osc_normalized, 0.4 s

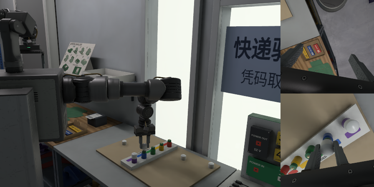R 248 -568 110, 0 0 -100, -9 100 0, 29. L 457 28 540, 0 0 -100, 0 100 0, 110. Base. Camera -973 -304 737, 95 -19 -25, -19 -98 0

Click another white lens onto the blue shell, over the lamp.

[0.013, 0.009, -0.003, 0.000, 0.000, 0.000, 0.66, 0.000, 0.000, 0.000, 0.000, 0.000, 0.000, -1.00, 0.000, 0.000, 0.000]
